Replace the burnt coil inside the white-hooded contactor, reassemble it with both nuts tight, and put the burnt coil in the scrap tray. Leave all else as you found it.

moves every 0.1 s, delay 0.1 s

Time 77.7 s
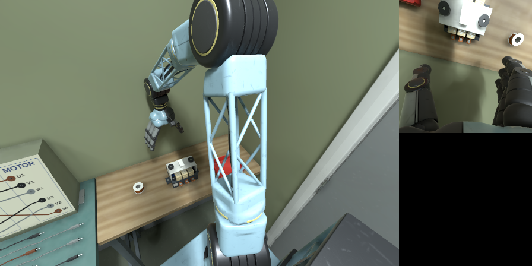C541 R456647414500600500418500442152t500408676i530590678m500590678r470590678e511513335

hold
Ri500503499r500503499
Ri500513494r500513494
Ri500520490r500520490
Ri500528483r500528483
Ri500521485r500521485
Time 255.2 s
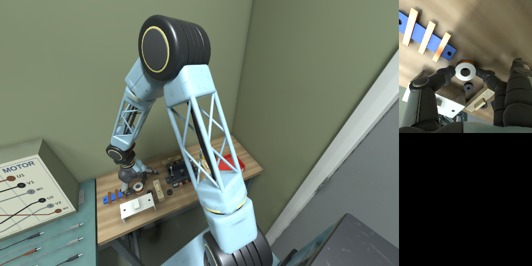C541 R422688370500600500555500583041t500467675i530609670m500530677r470611668e485525348

R501474501
R507464503i500496502
R516460506i500494503e532481480
R529457511i500494504
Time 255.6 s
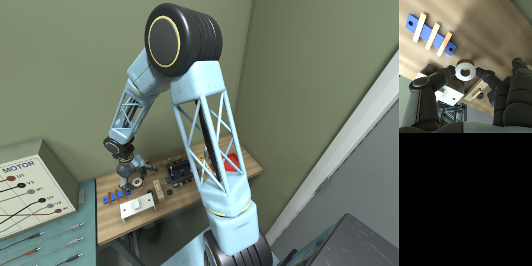C541 R424677370500600500555500583041t500467675i530606671m500530677r470608671e491521343

R542458517i500494503
R554462522e534477459
R562466525e526480454
R565475526i500497501e522485462
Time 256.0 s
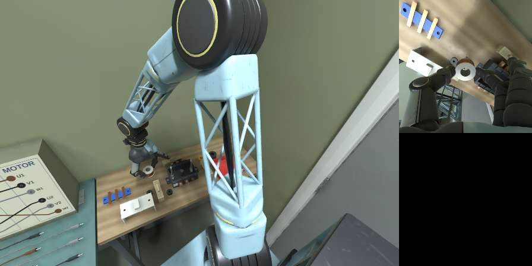C541 R442662377500600500555500583041t500467675i530599675m500530677r470608671e505512330

R565485526
R562497525i500496501
R554505522
R540513516
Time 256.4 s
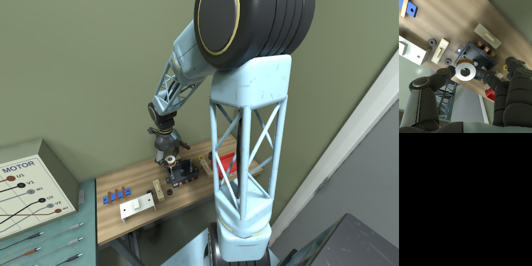C541 R467657387499600500555501583041t500467675i530595676m500530677r470608671e514507318

R526520510
R512526505
R504529502
R500529500
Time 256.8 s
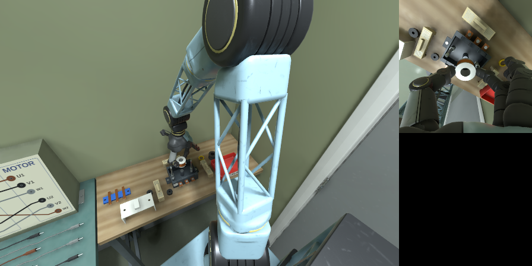C541 R476665390500600499555501583041t500467675i530594676m500530677r470608671e516509324

R499527499
R500519499
R500511500
R500504501
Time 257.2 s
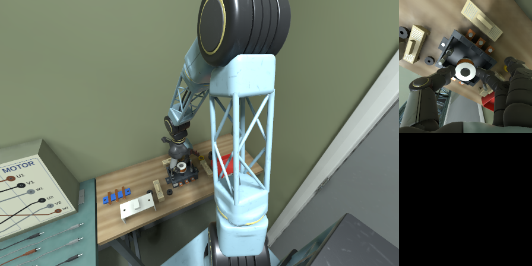C541 R476675390500600499555500583041t500467675i530594676m500530677r470608671e514512333

hold
R500500500
hold
hold
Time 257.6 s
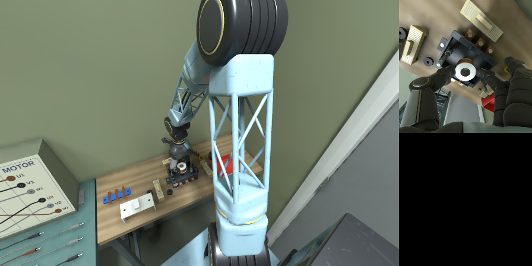C541 R476676390500600500555500583041t500467675i530594676m500530677r470608671e514513335

R500500500
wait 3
R500501500
R499502499
R499504499
R500506499
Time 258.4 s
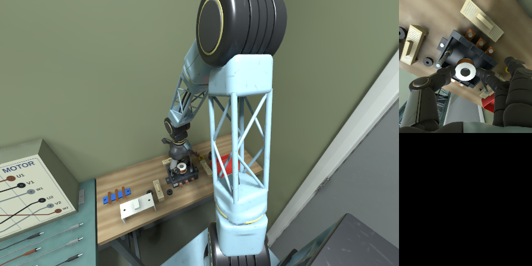C541 R476677390500600500555500583041t500467675i530594676m500530677r470608671e514513335

R500507500
R500507500
R500505500
R501504500
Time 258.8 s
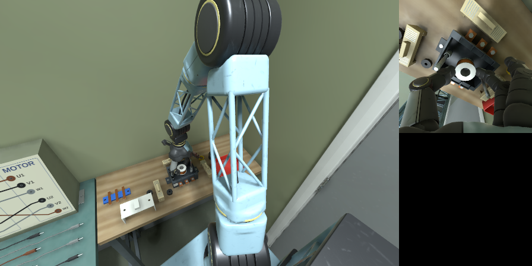C541 R476679390500600500555500583041t500467675i530594676m500530677r470608671e513514337

hold
R500501500
hold
hold
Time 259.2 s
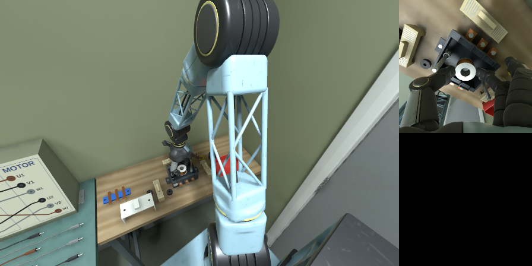C541 R476680390500600500555500583041t500467675i530594676m500530677r470608671e513515338

hold
R500505500e503503506
R500511500e501505512
R500516500e497507514
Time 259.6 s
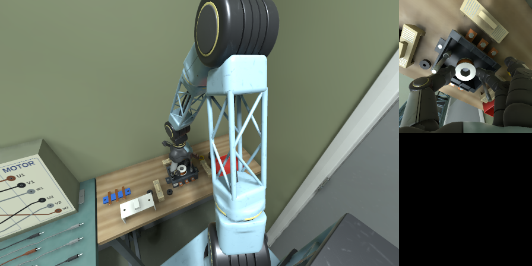C541 R476682390500600500555500583041t500467675i530594676m500530677r470608671e513515339

R500515499
R500511499
R500506500
R500503499
